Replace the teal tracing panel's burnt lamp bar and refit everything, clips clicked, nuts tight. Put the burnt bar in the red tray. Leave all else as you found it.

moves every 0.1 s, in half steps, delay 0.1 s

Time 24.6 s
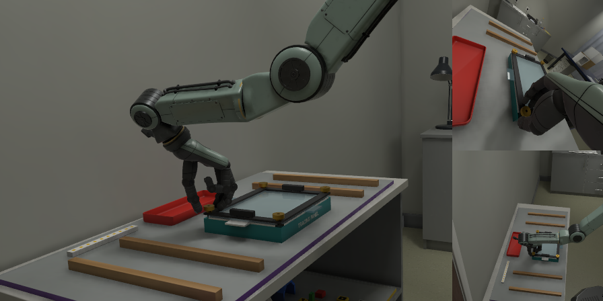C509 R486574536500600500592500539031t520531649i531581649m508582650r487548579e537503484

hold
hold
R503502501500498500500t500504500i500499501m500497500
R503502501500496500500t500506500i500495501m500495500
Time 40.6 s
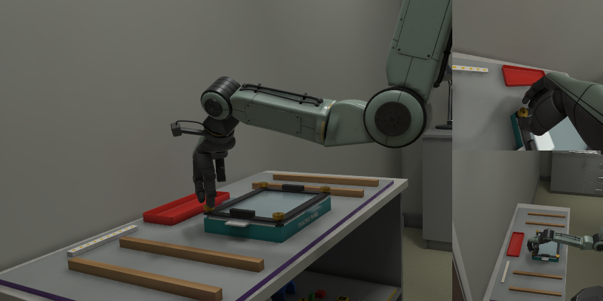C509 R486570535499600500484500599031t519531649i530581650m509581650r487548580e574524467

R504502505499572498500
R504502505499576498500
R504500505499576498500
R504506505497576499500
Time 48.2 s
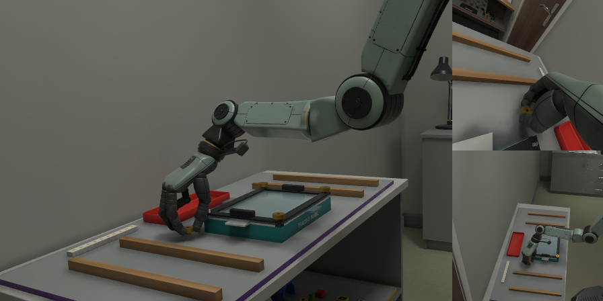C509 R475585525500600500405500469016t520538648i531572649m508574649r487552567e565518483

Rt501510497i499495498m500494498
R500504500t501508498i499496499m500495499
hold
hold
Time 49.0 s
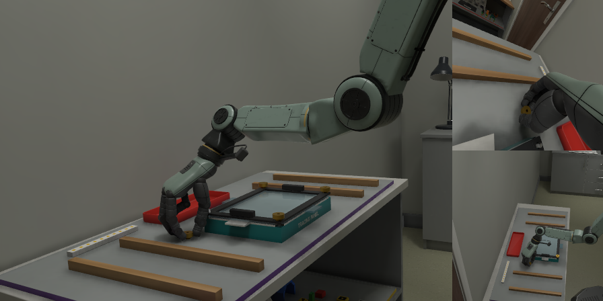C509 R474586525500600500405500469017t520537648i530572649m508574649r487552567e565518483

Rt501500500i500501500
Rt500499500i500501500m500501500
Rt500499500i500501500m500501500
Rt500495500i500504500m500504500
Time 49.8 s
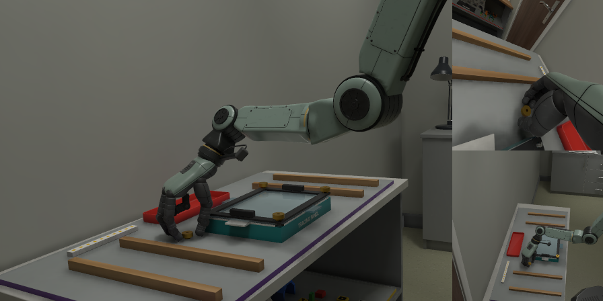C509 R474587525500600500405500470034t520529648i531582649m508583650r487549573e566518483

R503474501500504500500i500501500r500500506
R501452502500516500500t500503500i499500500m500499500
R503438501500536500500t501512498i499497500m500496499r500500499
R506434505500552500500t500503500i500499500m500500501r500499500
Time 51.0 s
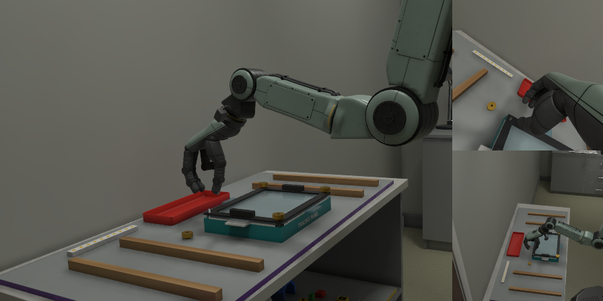C509 R487564542499600499423500564033t519530649i531582650m508582650r487548579e577524472

R545494563501560497500
R545492563501560497500
R545492561501560497500
R542492560501560497500
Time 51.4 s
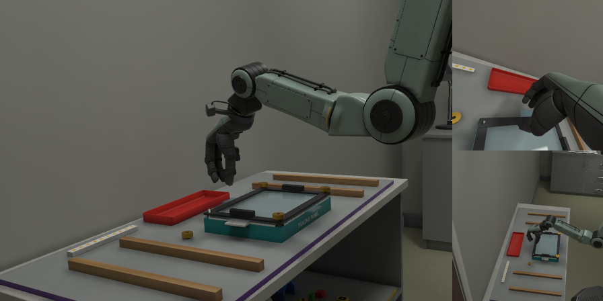C509 R497562556499600499460500592033t519530649i531582650m508582650r487548579e576523473

R542494560501560497500
R542492560501560497500
R543492558499560498500
R541492558499560498500
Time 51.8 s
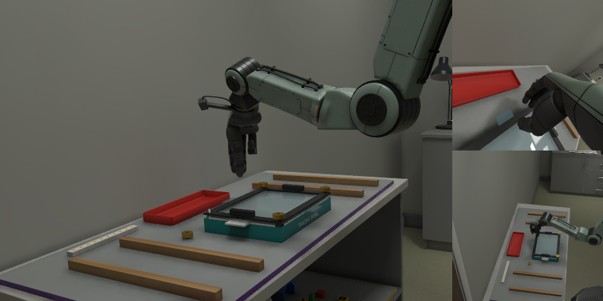C509 R507560569499600500505501600033t519530649i531582650m508582650r487548579e571521479

R539492557501560497500
R536492554501560496500
R536492554501560496500
R532492549501554496500
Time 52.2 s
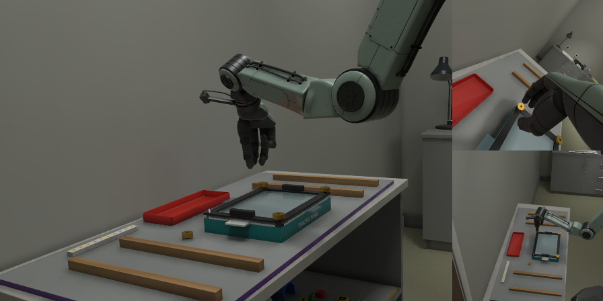C509 R517558583499600499549501587033t519530649i531582650m508582650r487548579e564515489

R524494536501542497500
R516496524499530498500
R508498512499514498500
hold
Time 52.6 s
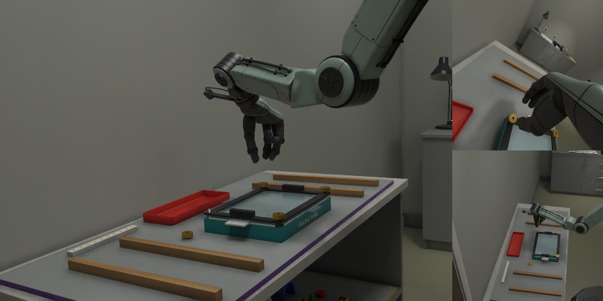C509 R522556591499600500572501570033t519530649i531582650m508582650r487548579e558509499

hold
hold
hold
hold
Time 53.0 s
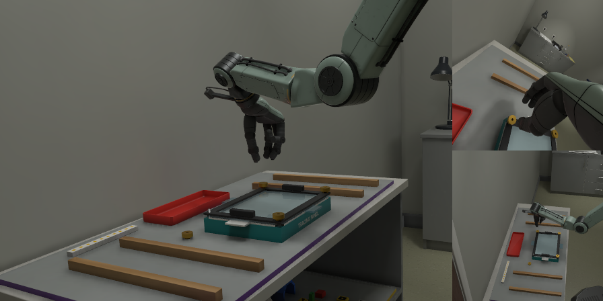C509 R522556591500600500572500570033t519530649i531582650m508582650r487548579e558508500

R495504497
R492504496
hold
hold
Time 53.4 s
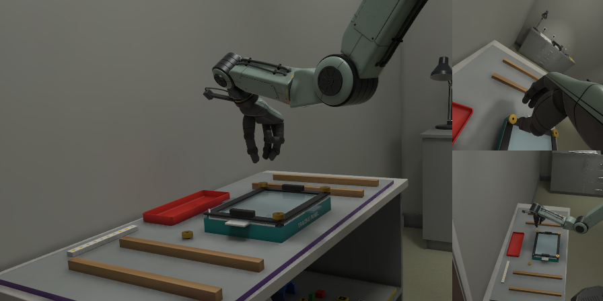C509 R522556590500600500572500570033t519530649i531582650m508582650r487548579e557508499

R497502497
hold
hold
R497512499e504506507
R497528499e504524507
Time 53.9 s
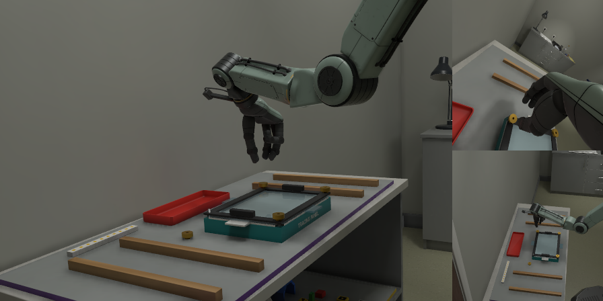C509 R522556590500600500572500570033t519530649i531582650m508582650r487548579e557508499

R497542499e504538507
R497548499e504542507
R497546499e504540507
R497536499e504538507
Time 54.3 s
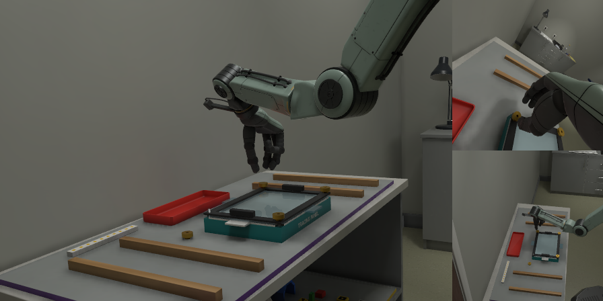C509 R522564590500600500572500570033t519530649i531582650m508582650r487548579e557515499

R497518499e502522508
hold
hold
R499504496
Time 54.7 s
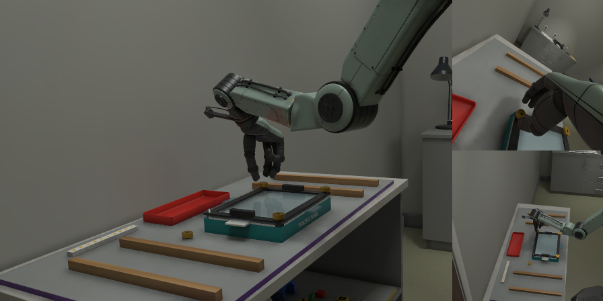C509 R521569590500600500572500570033t519530649i531582650m508582650r487548579e557521500

hold
R497504499t500501500i500501500m500499500
R497512499t500502500
R497522497t500507499i500498500m500497499r500500499
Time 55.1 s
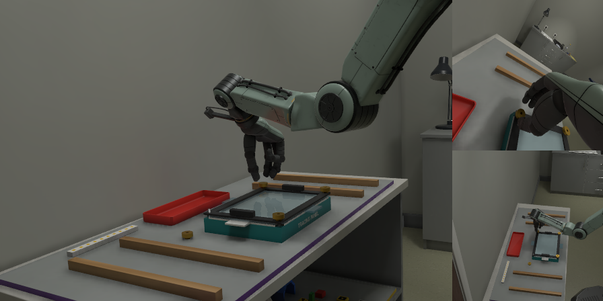C509 R522569590500600500572500570033t519530649i531582650m508582650r487548579e557521499

R497526497t500501500i500499500m500499500r500500501
R497526497t500499500r500500501
R497518499m500501500
R497510499t500498500
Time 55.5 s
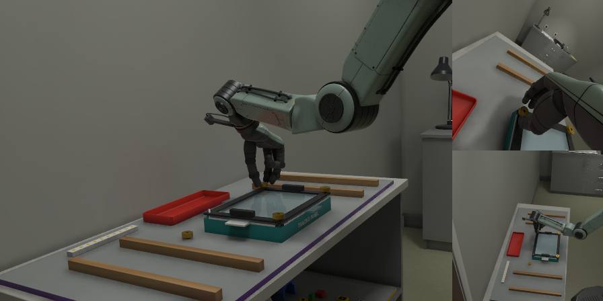C509 R521574590500600500572500570029t519533648i531581650m508581650r487548580e557521499

hold
hold
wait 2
R497502499500498500500t500502500i500499500m500498500
R497502499500496500500t500505500i500495500m500495500
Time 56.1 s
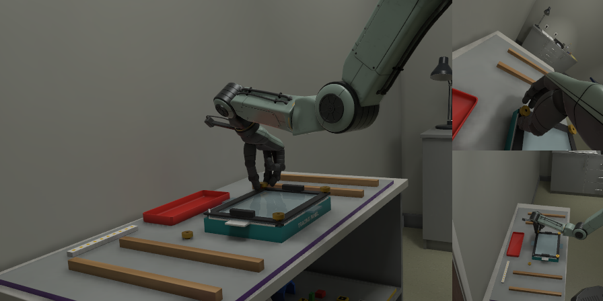C509 R521575590500600500572500570031t519531648i531582650m508581649r487548580e558521499

R497502499t500509500i500492500m500492500
R497502499500496500500t500504500i500491500m500496500
R495502497502488499500t500500501i500496500m500496500
R497502497502480499500t500501500i500501500m500499500
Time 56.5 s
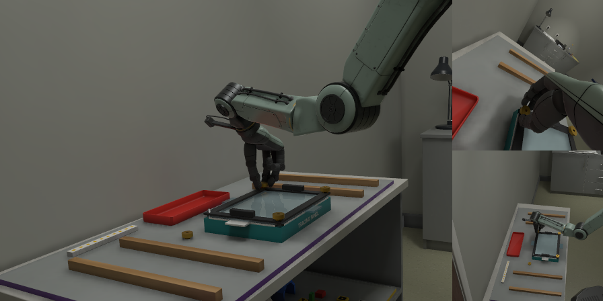C509 R521575590500600500570501572019t519537649i531574650m508575650r487548580e558521499

R497502497500458500500t501508498i499499499m500496499r500500498
R497504499500436500500t501515495i499495498m500494497r500500496
R497504499500428500500t501516495i499493498m499492497
R497502499500430500500t501516495i499492498m499492497r500500496
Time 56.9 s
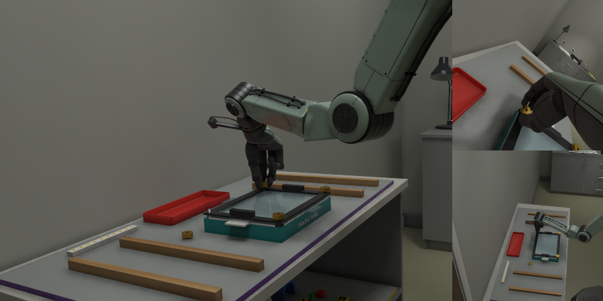C509 R521575590500600500544500590018t520538649i530575650m508575650r487549578e565527493

R497502499501432502500t500515495r500500497
R499502498501434502500r500500497
R499502498503438501500t500516495r500500497
R497502499502438499500
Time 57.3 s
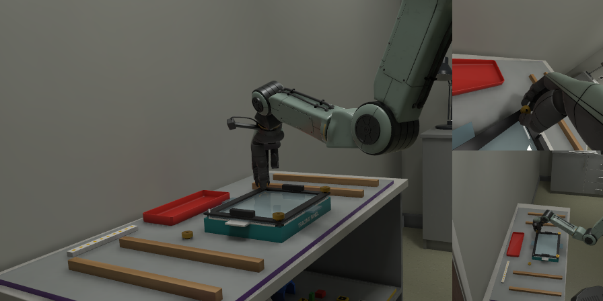C509 R521575590500600499493501600017t520538648i531574650m507574650r487549574e574531488

R497502499500438500500r500501497
R499502498498440501500
R499502498498440501500r500501497
R499502498500438500500
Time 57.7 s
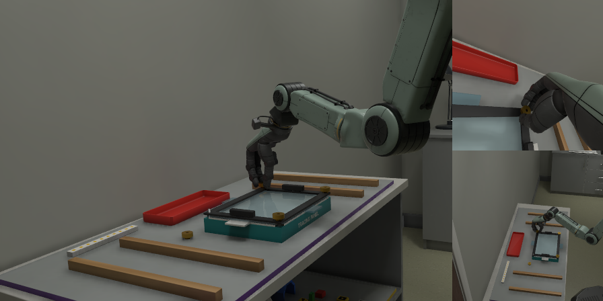C509 R521575590501600500449500586017t520538648i531574650m507574650r487549570e578532489

R499502498501438502500r500501498
R497502499498438501500
R497502499498434501500r500502499
R497502499500432500500
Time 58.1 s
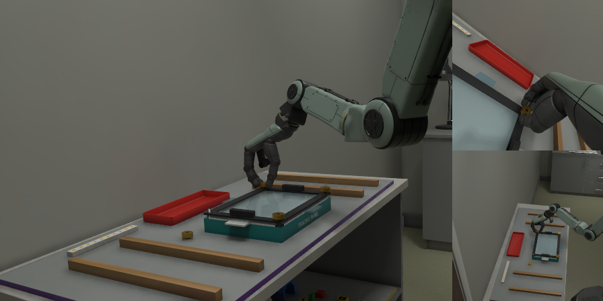C509 R522575590500600500415500553017t520538648i531573650m507574650r487550568e580529497

R497502499500428500500
R497502499499426498500
R497502499497430499500
R497502499498434501500
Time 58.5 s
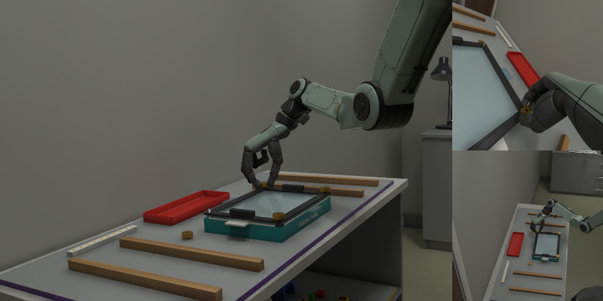C509 R522575590500600501400500501016t520538648i531573650m507574650r487552567e578521511

R497502499500440500500
R497502497499450498500
R497502497499458498500
R497502499499460498500
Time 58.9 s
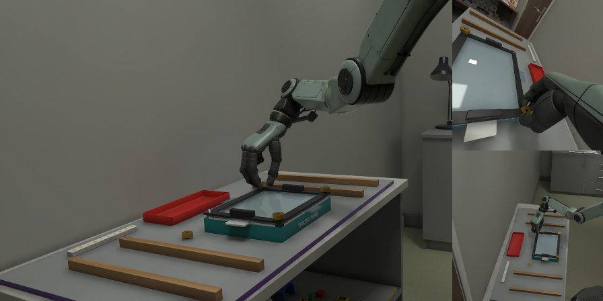C509 R522575590499600500410499457016t520538648i531573650m507574650r487552567e573508525

R497502497499470498500t499516495
hold
R497502497501498497500
hold
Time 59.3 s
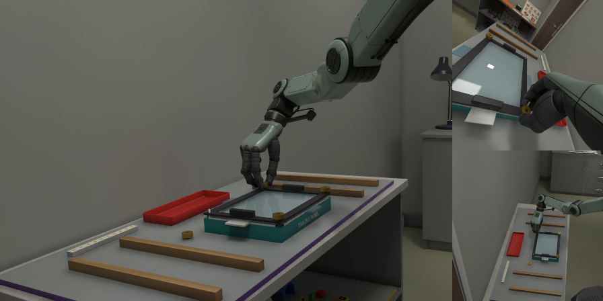C509 R522575590499600499421499439017t520538648i531573650m507574650r487552567e569498533

Rt499515496
Rt499507498i499497499m500497499
Rt500500499i500501500m500501500
R499502496499504498500t500499500
R499502496499508498500i500501500m500501500
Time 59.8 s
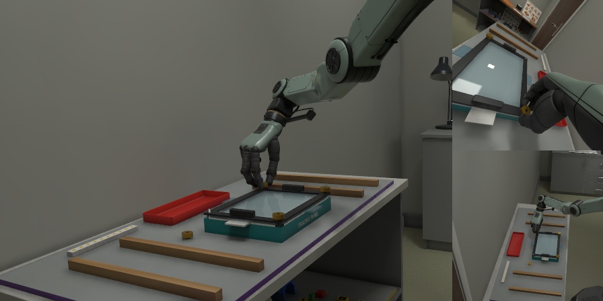C509 R522575590499600500421499439019t520536648i531574650m508575650r487552567e569498533

R499500496501516497500i500501500m500501500
R499498498502526499500t500499500i500502500m500502500
R499498496500538500500t500496500i500505500m500505500r500499501
R499494496500548500500t500495500i500505500m500505500r500498506
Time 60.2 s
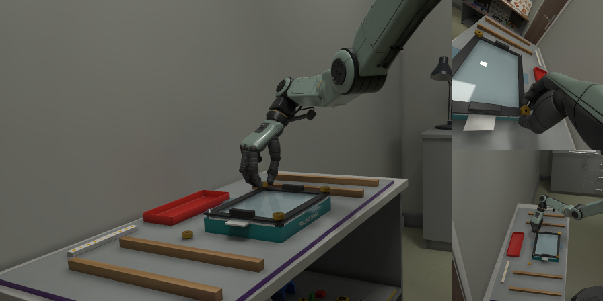C509 R522574590500600500412500452022t520535649i531576650m508577650r487552567e571504528

R498494494500552500500t500497500r500497508
R497494497500556500500r500497508
R497492497500564500500i500501500r500499506
R497492497502570499500r500500504
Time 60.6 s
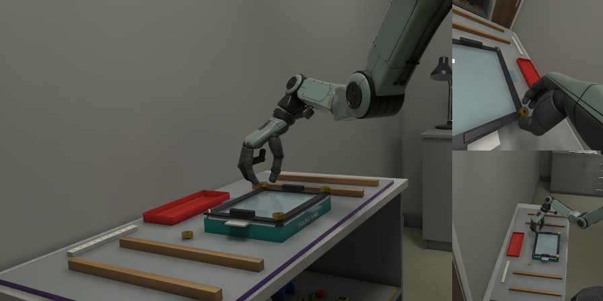C509 R522572590500600500400500492030t519531648i531581650m508581650r487548576e576516516

R497496497502572499500m501500500
R497500497500572500500
R497504497500570500500r500500501
R495504497502568499500
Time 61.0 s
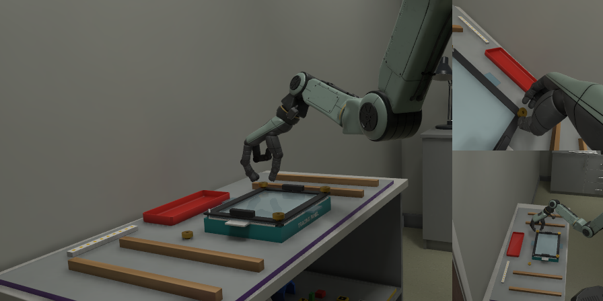C509 R522570590499600499411500546031t519531648i531581650m508581650r487549579e579527502

R497504497501564497500
R497504497501562497500
R496504499501562497500
R496504499501562497500
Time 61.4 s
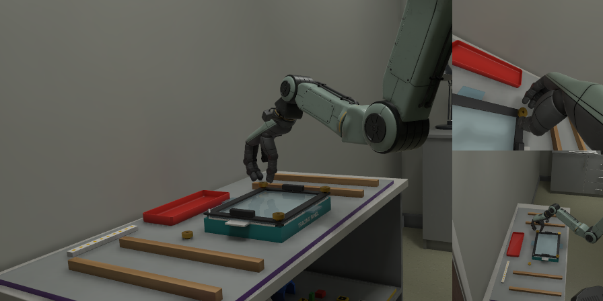C509 R522571590499600499443500582031t519531648i531581650m509581650r487548580e579531491

R496504499501562497500
R496502499501564497500
R496502499501564497500
R496504499501566497500
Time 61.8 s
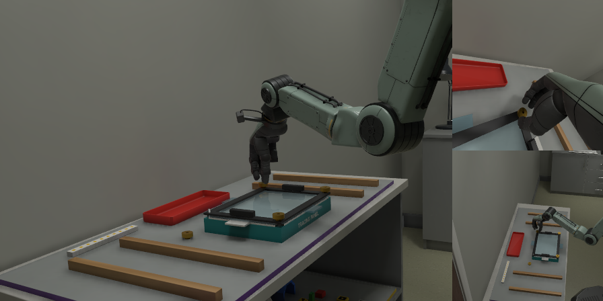C509 R521570590499600500489500599031t519531648i531581650m509581650r487548580e575532488

R497504499499568498500
R497502499499568498500
R496504499499572496500
R496504499499576496500
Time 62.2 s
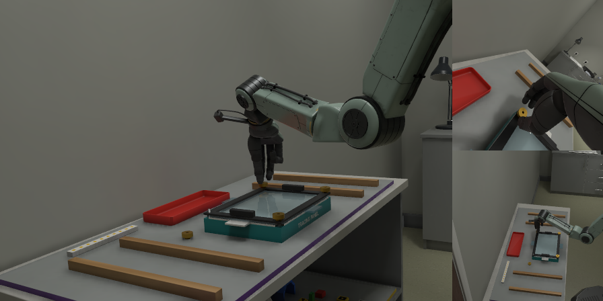C509 R521571590498600500539500592031t519531648i531581650m509581650r487548580e567528491

R496506499499576496500
R497510499499572496500
R497512499499566498500
R497512499497558499500
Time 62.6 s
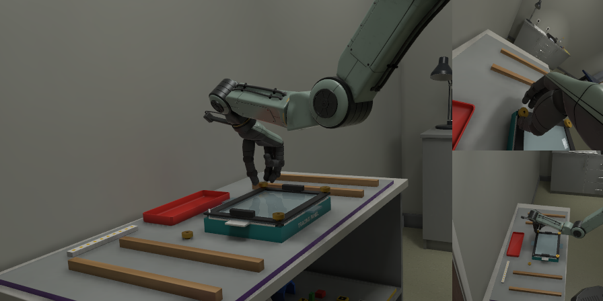C509 R521572590500600501582500557031t519531648i531581650m509581650r487548580e555519501

R497510499497550499500
R498510501499546498500
R497508499500536500500
hold
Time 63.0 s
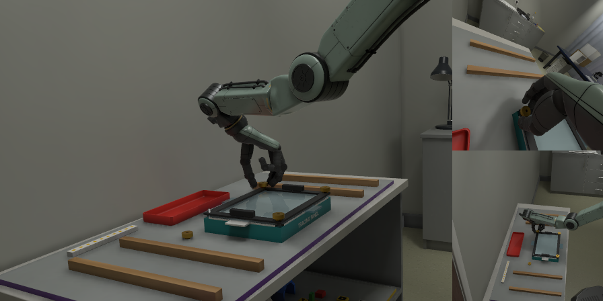C509 R521574590500600501598500522031t519531648i531581650m509581650r487548580e546506512

R499502498498504501500
hold
hold
R497502499499498498500t500503500i500497500m500496500
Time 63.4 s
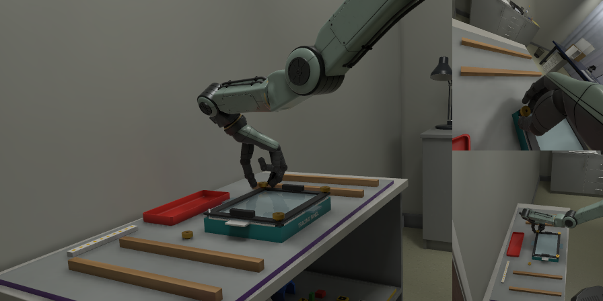C509 R521574590500600500598500517031t519531648i531581650m509581650r487548580e545503515

R497502499500496500500t500504500i500496500m500495500
R497502497500494500500t500504500i500496500m500495500
R499502496502494499500t500504500i500496500m500495500
R497502499502490499500t500504500i500496500m500496500
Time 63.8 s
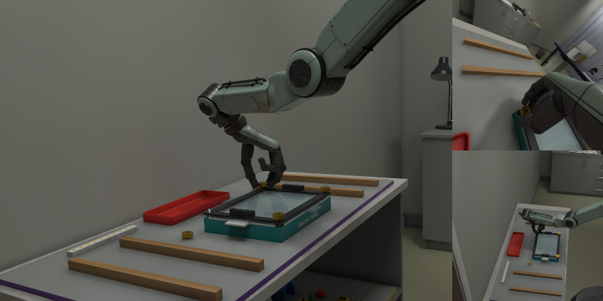C509 R521575590500600500598500521022t520535648i531577650m509576650r487548580e545504514

R497502499500482500500i500496500m500499500
R497504499500466500500t500502499i500499500m500498499
R497504499500450500500t501509498i499497499m499495498r500500497
R497502497500440500500t501514496i499495498m499492497r500500496
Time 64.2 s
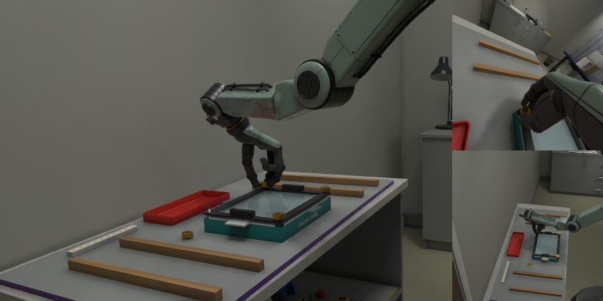C509 R521575590500600500592500540018t520537648i531574650m508575650r487548580e549510509

R497502497502432499500t501516495i499494498m499491496
R497502499502426499500t500516495i499492498m500490496r500500497
R499502498502424499500r500500497
R499502498501426502500r500500497
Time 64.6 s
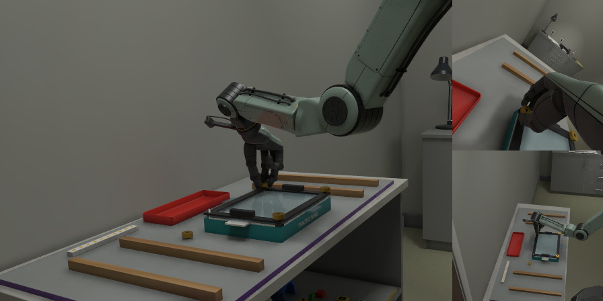C509 R521575590500600499559500581015t520539648i530573650m508573650r487549575e559522498

R497502499501428502500r500501497
R497502499503430501500r500501497
R499502498501434502500
R499502498500436500500t500516495i499494498r500501497
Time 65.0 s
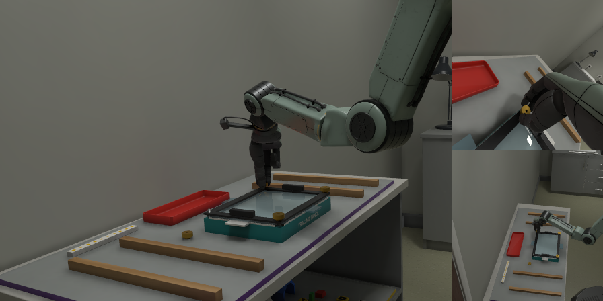C509 R521574590500600500508500600015t520539648i531573650m508573650r487550571e570530489

R497502499500438500500
R497502499501438502500
R499502498501440502500m500491497r499502498
R499502498500440500500
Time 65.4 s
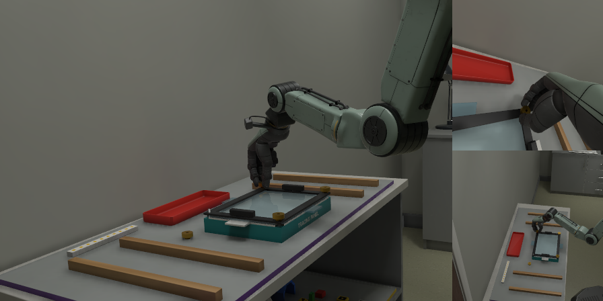C509 R521574590500600500461500592015t520539648i531573650m508573650r487550568e577532488

R497504499500438500500
R497504499500438500500
R499502498498438501500
R499502498498436501500
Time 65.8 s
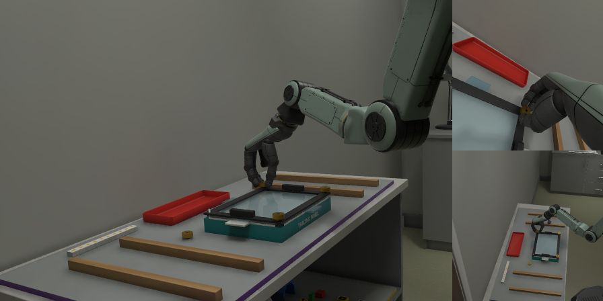C509 R522574590500600501424500565015t520539648i531573650m508573650r486552567e579531493

R497504499498434501500
R497502499500430500500
R499502498499426498500
R499504498497426499500
